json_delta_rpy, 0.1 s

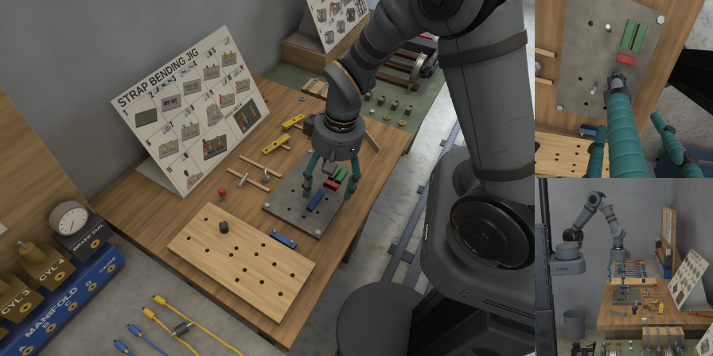R 360 -22 102, 0 2 -100, -67 -74 -1, 90. Base. Camera 298 487 741, 25 -58 -77, -93 -37 -2

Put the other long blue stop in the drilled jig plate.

{"arm": {"position": {"x": 5.3, "y": 11.4, "z": 2.9}, "rotation": {"roll": 4.8, "pitch": -1.4, "yaw": 2.8}, "grip": 0.74}}
